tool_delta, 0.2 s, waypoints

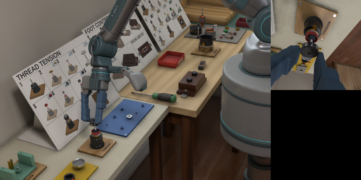R -172 797 1282, -12 84 -53, 92 -11 -39, 32. Camera 915, -3 47 88, 100 5 0

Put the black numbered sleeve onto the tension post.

R507499512499500499494
